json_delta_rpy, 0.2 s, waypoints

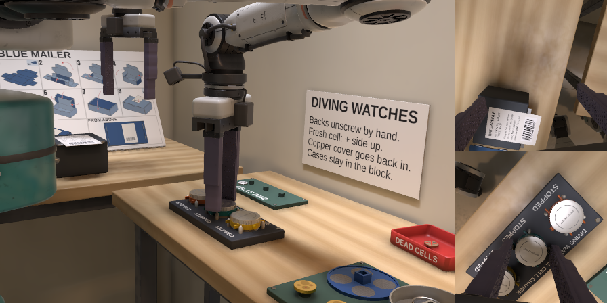R 403 -141 42, 0 0 -100, 96 27 0, 53. L 526 234 180, 0 0 -100, 0 -100 0, 128. Base. Camera -191 -619 277, 77 61 -20, 62 -78 3

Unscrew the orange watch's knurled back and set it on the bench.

{"right": {"position": {"x": 1.8, "y": 5.1, "z": 16.0}, "rotation": {"roll": 0.0, "pitch": 0.0, "yaw": -0.5}}, "base": {"forward": -0.2, "left": 0.0, "turn_left": 0.0}}
